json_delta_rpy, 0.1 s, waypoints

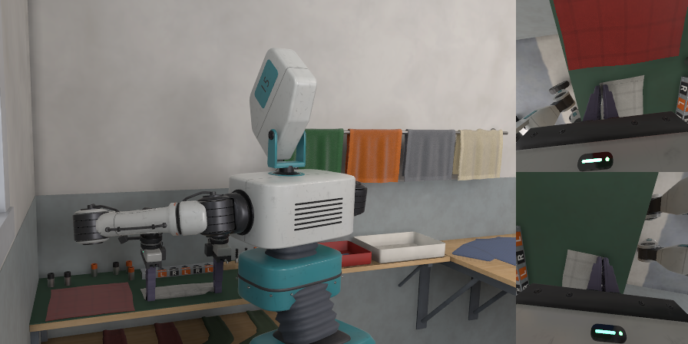R 383 26 14, 7 -2 -100, -96 26 -7, 3. L 439 241 16, 6 -1 -100, 96 -26 6, 7. Base. Camera -939 840 609, 80 -59 -13, -59 -81 2

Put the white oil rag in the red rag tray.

{"right": {"position": {"x": 1.0, "y": -0.3, "z": -0.8}, "rotation": {"roll": 0.0, "pitch": 0.0, "yaw": -0.1}, "grip": 0.03}, "left": {"position": {"x": 3.8, "y": -1.0, "z": -3.0}, "rotation": {"roll": -0.6, "pitch": -0.4, "yaw": 0.0}, "grip": 0.06}, "base": {"forward": 0.1, "left": 0.0, "turn_left": 0.0}}
